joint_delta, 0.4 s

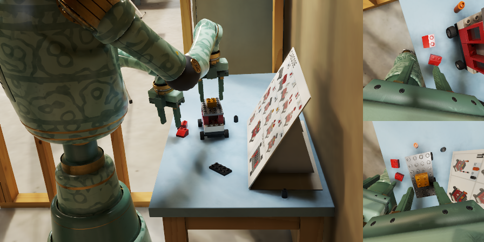R joints 45 -6 -54 70 72 -124 26, 445 41 874, 0 0 -100, 95 -32 0, 51. L joints 29 25 -69 107 62 -114 -41, 319 103 793, 11 7 -99, 55 -84 0, 50. Torso joints 399. Base. Camera -141 -1210 1440, 32 85 -42, 92 -39 -8

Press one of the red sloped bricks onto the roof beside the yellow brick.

R419667508724580430409500 L518478506470510499489500 B500500500
